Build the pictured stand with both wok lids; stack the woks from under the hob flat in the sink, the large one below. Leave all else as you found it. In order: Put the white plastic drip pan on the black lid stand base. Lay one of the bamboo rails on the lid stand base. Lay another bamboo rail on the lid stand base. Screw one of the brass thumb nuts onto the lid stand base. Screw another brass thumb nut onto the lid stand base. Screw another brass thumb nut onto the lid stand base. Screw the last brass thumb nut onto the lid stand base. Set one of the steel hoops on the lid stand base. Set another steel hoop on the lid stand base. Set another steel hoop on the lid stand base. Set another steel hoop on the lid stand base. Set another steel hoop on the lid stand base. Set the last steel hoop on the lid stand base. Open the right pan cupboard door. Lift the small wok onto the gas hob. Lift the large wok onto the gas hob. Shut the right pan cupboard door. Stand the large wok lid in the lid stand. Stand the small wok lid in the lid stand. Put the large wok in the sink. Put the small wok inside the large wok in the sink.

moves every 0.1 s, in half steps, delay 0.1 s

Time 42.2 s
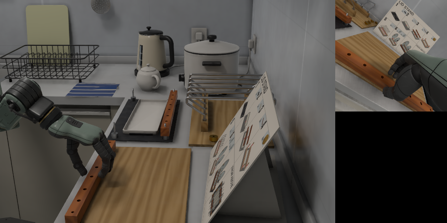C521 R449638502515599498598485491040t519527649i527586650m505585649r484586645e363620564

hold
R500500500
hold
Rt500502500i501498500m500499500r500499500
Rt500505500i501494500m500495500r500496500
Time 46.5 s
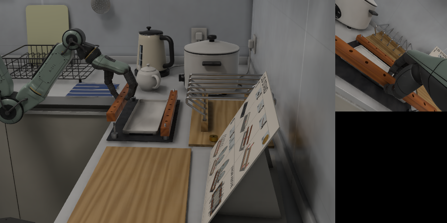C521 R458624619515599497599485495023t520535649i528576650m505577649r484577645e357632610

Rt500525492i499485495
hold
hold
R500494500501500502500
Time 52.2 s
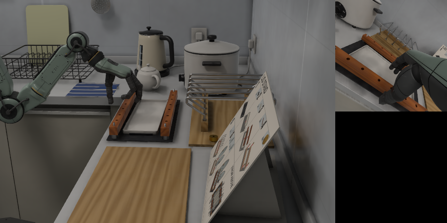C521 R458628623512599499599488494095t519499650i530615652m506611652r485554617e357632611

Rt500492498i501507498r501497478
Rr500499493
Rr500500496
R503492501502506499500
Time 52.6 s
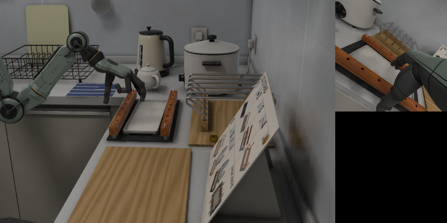C521 R458628623512599499599488494115t519487648i531625649m508625650r487547583e357632611

R506480504503516501500
R507468508501526504500
R509462507502532506500
R509462507501532504500
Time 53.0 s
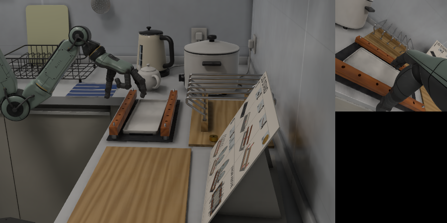C521 R459623624510599499597490479115t520487647i531625649m508625650r487548580e361630613

R507466508501528504500
R505476507501520504500
R503490503501510502500
R500498500
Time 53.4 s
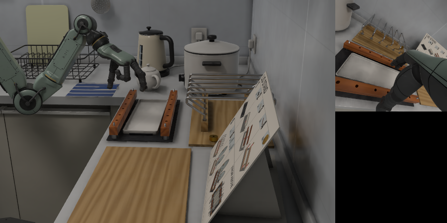C521 R460617626507600499592493462115t520487647i531625649m508625650r487548580e371626618

hold
hold
B497500496
B489500484
B479501469
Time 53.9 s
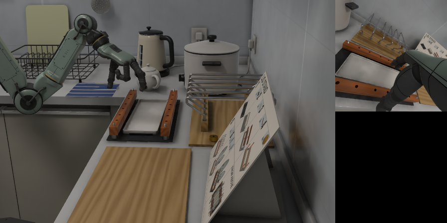C521 R460617625507600499592493461115t520487647i531625649m508625650r487548580e371626618

R496496495499500498500 B472501459
B471501459
B475501465
B485500478
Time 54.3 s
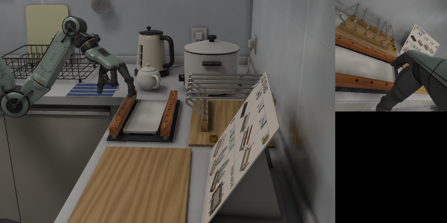C521 R450617607508600498587492451115t520487647i531625649m508625650r487548580e361626610

B498500492
R503502503 B512500495
R505504502 B525500489
B536500481
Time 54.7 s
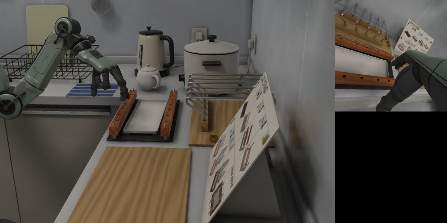C521 R448616600508600497585492447115t519487647i531625649m508625650r487548580e359626607

B545499476
B551499473
B553499473
B551499474
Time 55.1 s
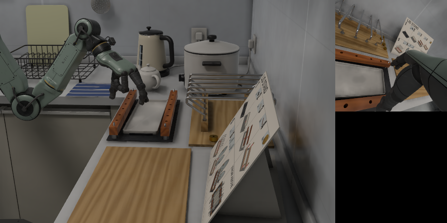C521 R467617590508600497581492442115t519487647i531625649m508625650r487548580e378626603

R497498499 B547499475
B539499480
B528499486
R497498503 B515500493
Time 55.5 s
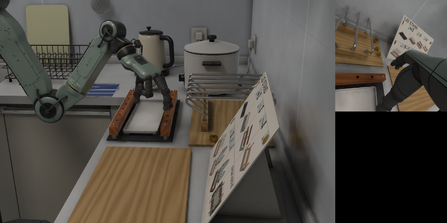C521 R487617578507600496576492436115t519487647i531625649m508625650r487548580e399626597

hold
hold
hold
hold
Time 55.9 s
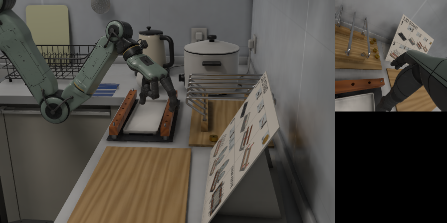C521 R490617576507600496576492435115t519487647i531625649m508625650r487548580e403626596

hold
R506474498500502500500t500507501i500497501m500496500
R514450497500506500500t500511501i500493501m500493500
R537458490501514502500t500513501i500490501m500490500
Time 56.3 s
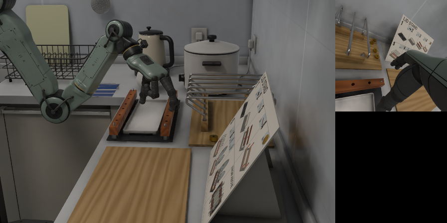C521 R491615576507600496575492435115t520489648i531625649m508625650r487548580e405625596

R559480486501520502500t500512500i500490500m500489500
R569490484503524501500t500511500i500490499m500489500
R568490482503526501500t500511500i500490500m500489500
R568490482500526500500t500511500i500490500m500489500
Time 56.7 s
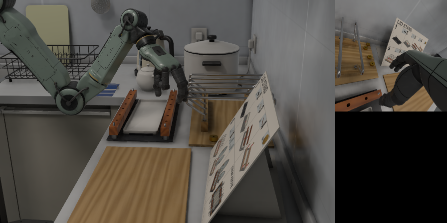C521 R502609573505600497565494425088t520505649i531611650m508611650r487548580e418618596

R568490482500524500500t500511500i500490500m500489500
R564494484502524499500t500510500i500489500m500489500
R562498483502524499500t500509500i500489500m500489500
R556504485500524500500t500508500i500489500m500489500
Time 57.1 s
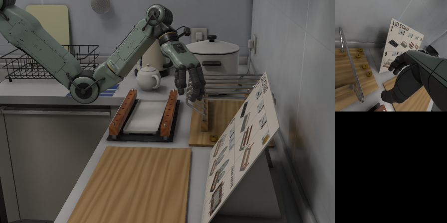C521 R516607569503600497550496413061t520518649i531598650m508597650r487548580e431608596

R551508487500526500500t500500499i500498500m500499500
R545514489500526500500t501512498i499493499m500494499r500501498
R539520491502524499500t500499500i500497500m500498500r500501500
R533528492502524499500t500502501i500496500m500496500
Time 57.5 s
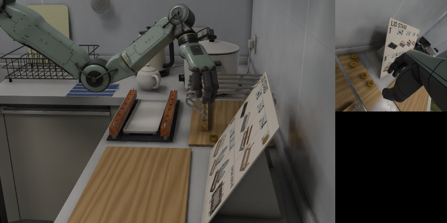C521 R528609566502600497532497405046t520525648i531590650m508590650r487548579e440598596

R527532492500524500500t500507499i500495499m500496499r500500499
R521538494500524500500t499500500i500499500m500499500r500499501
R518544495502524499500
R512550498502524499500r500500501
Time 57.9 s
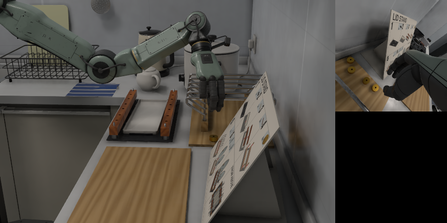C521 R534616565500600498514498401034t520531648i530583649m508584649r487549579e445591597

R506554498502524499500
R502554499502524499500
R500550500503522501500
R500530500500512500500
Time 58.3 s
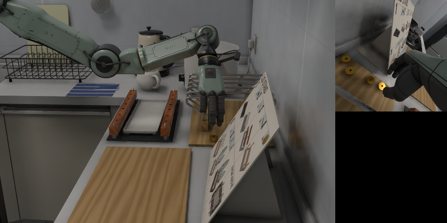C521 R536628565500600500495500400040t519526648i531585650m508585650r487549580e448586596

R499510498500504500500
hold
hold
R498520501
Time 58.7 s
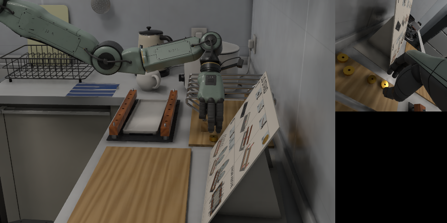C521 R536632564500600500489500401040t519526648i531585650m508585650r487549580e449584596

R496542501
R496546501
R498536501499498498500
R498520501
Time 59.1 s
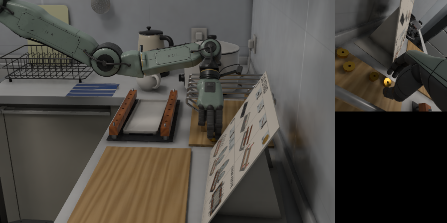C521 R535638565499600500489500401040t519526648i531585650m508585650r487549580e449586596

hold
hold
hold
Rt500502500i500498500m500499500
Rt500505500i500495500m500495500
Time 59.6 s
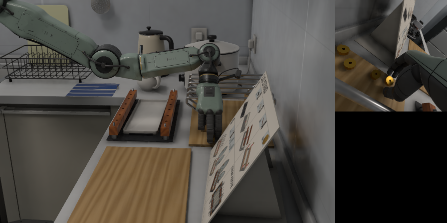C521 R535641565500600500490500401040t519526648i531585650m508585650r487549580e448587597

Rt500509500i500491500m500492500
Rt500511500i500490500m500490500
Rt500510500i500495500m500495500
Rt500503500i500497500m500495500
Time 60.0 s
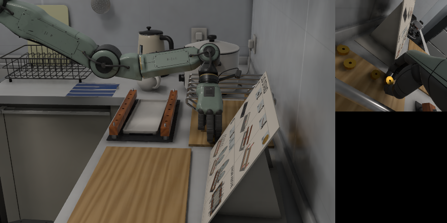C521 R535641565500600500490500401022t519536649i531576650m508576650r487549580e448587597

Rt501504499i499496499m500498499
Rt502516494i498489496m500492496r500500497
Rt503526491i498485495m500488495r500500496
Rt502519494i499489497m500492497
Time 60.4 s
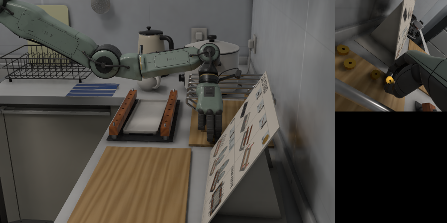C521 R535641565500600500490500401018t519537648i530574650m508574649r487549578e448587596

Rt502520494i498488497m500491497r500500497
Rr500500497
Rt502519494r500500497
Rt502518494i498490496m499492497r500501497
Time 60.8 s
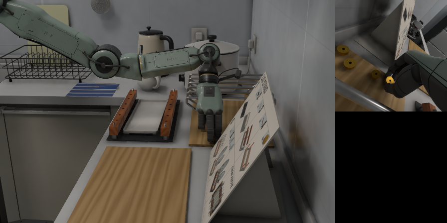C521 R535641565500600500490500401017t519538648i531574650m508574649r487549574e448587597

Rt502517495i499490497m499493497r500501497
Rt502516495i499491497r500501497
Rr500501497
Rr500501497
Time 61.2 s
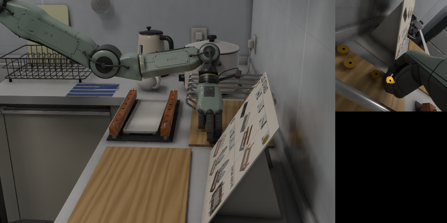C521 R535641565500600500490500401017t519538648i531574650m507574649r487550570e448587597

hold
R499496498
R495474498500502500500
R487454494499506503500
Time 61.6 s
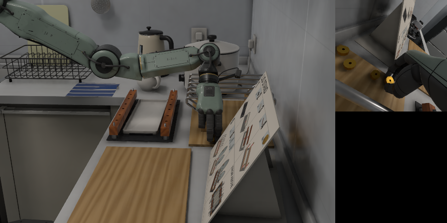C521 R535640564500600500490500401017t519538648i531574650m507574649r487551568e448587596

R471456485498510505500r500501500
R456470474498516507500t502519494i498489497m500492497
R456486457498516507500t502521493i498488496m500491496
R463496443500512504500t502522493m500490496
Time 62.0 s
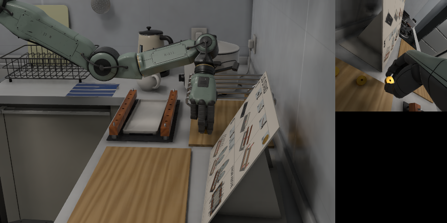C521 R528632560497600499481498402017t519538648i531574650m507574649r487551568e446589595

R464500428501508502500
R462500418501508502500t502521493
R458498413500508500500
R454498415501508497500
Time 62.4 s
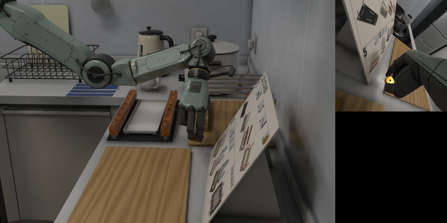C521 R520632544495600500474499403017t519538648i532573650m508574649r487552568e443593587

R451496416501508497500
R449492417499508496500
R448492419499508496500
R446492422499508498500
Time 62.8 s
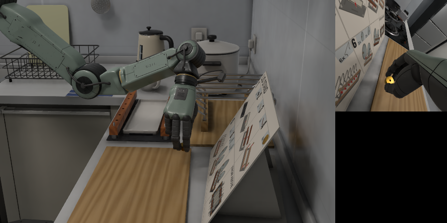C521 R509631525498600500468500405017t519538648i532573650m508574649r487552568e437598578

R451490433499508498500
R458492447499508498500
R478496470
R495498491
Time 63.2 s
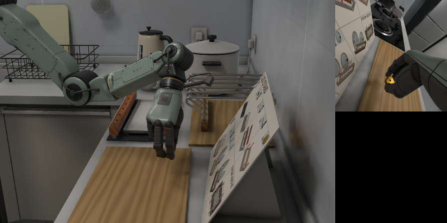C521 R499629511500600501463501407017t519538648i532573650m508574649r487552568e431602571

hold
hold
R500498500
R500490500e498492501
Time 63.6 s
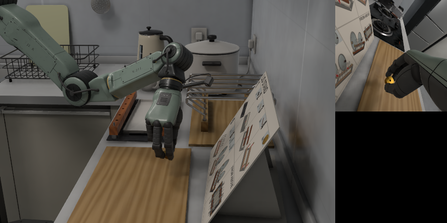C521 R499629511500600500463500407017t519538648i532573650m508574649r487552568e431602570

R500474500e498476501
R500458500e500462500
R498448501e502458499
R498452501e500460500
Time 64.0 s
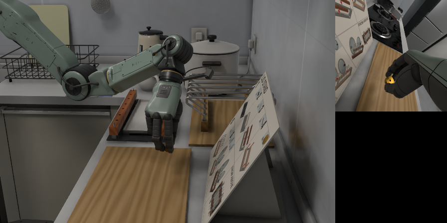C521 R499622511500600500463500407017t519538648i532573650m508574649r487552568e431597570

R500460500e500460500
R500462500e500460500
R500462500e498462501
R500470500e496464501
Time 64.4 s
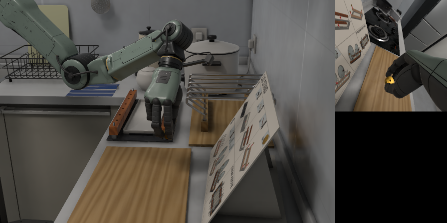C521 R499613511500600500463500407017t519538648i532573650m508574649r487552568e432588570

R500486500e496476501
hold
hold
hold
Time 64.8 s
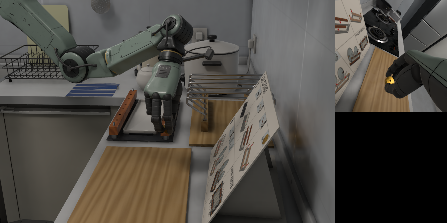C521 R499610511500600500463500407017t519538648i532573650m508574649r487552568e431583570

hold
R501476502500490500500t503520494i497488496m500491497
R501456502500480500500
R498446501499472498500
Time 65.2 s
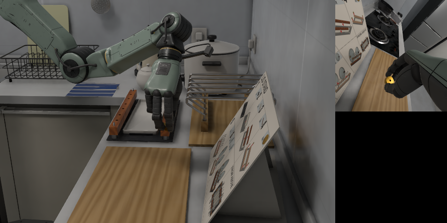C521 R499607511500600500468500405017t519538648i531573650m508574650r487552568e431583570

R498446501500466500500
R500446500500462500500
R500448500500462500500t502519494i498489496m500492496
R499448498500462500500
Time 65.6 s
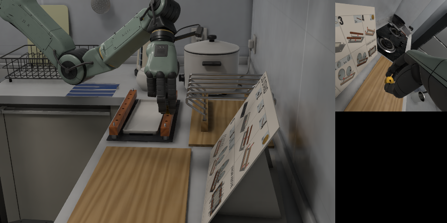C521 R499595511500600500494500400017t520538648i531573650m508574650r487552568e430584570

R500446500500462500500t502518494
R497448503500462500500t502519494m500492497
R496454506500464500500
R495462508500464500500t502521493
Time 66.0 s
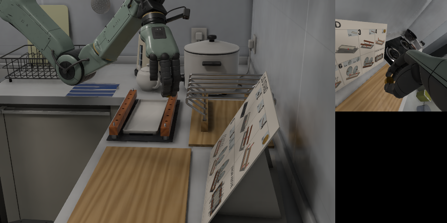C521 R499584512500600500523500403017t519538648i531573650m508574649r487552568e429584567

R492468512500462500500
R487474516500462500500
R484482521500462500500
R482490526502462499500
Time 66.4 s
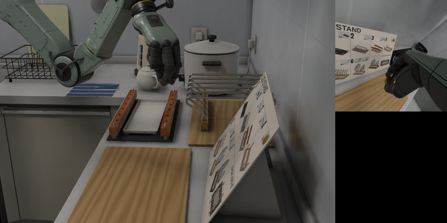C521 R496577515500600499550499413017t519538648i531573650m508574649r487552568e427585565

R479496529502464499500
R476504533500464500500
R474510538501462502500
R470518544503462501500
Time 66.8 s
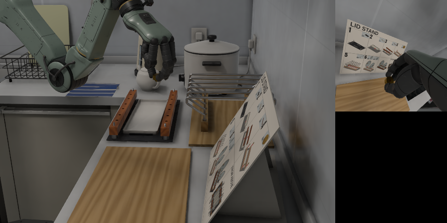C521 R492577522500600499572499431017t519538648i531573650m508574649r487552568e422589564

R469524546502462499500
R466532550502462499500
R463538553503462501500
R459542556501464502500
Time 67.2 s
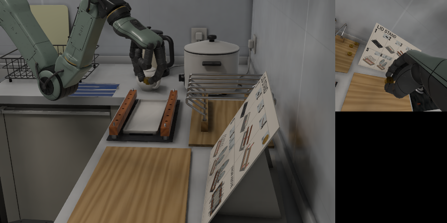C521 R484583532501600499589499455017t519538648i531573650m508574649r487552568e414596566

R459544556501464502500
R459544556503462501500
R459544556503462501500
R461544556503462501500
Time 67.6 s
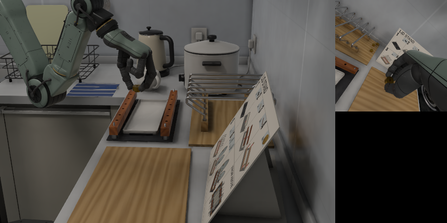C521 R475593544500600499598499483017t519538648i531573650m508574649r487552568e403604572

R462544557503462501500
R460544558503462501500
R460544558503464501500
R461544556501464502500
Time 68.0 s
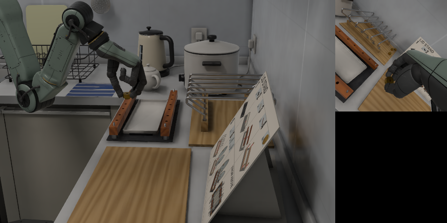C521 R466602557500600499599500512017t519538648i531573650m508574649r487552568e391610578

R461544556501462502500
R460544558502462499500
R461544556502464499500
R469548546501470502500t502517495i498490497
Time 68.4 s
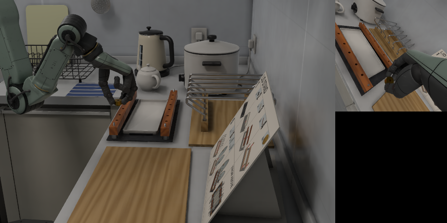C521 R458612570501600499592499539017t519538648i531573650m508574650r487552568e380614585

R477548535501476502500t503519494i498489496
R488532518t502517495i498490497
Rt502515496i498491497m500493497r500500499
hold
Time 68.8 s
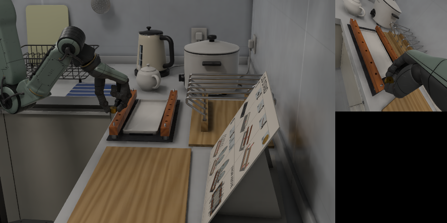C521 R453620576500600499585500552017t520538648i531573650m508574649r487552568e372615591

Rt502513496i498492497m500494497
R500502500
R498518501
R498532501503498501500t501516496
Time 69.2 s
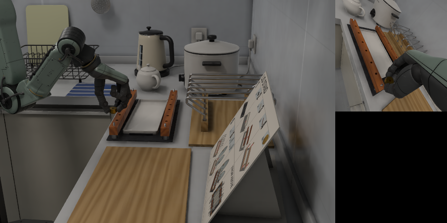C521 R454621576500600499586500552018t520537648i531573650m508574649r487552567e372615591

R500534500t501517495i498490497m500493498
R500528500t502519494m499492497
R500522500t502517495m499493497
R498516501
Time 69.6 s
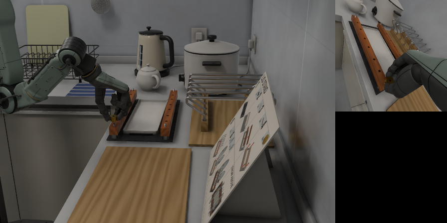C521 R453628576500600501585500552017t520538648i531574650m508574649r487552567e368616593

R500508500m500493497
hold
hold
Rt501516495i498490497
hold
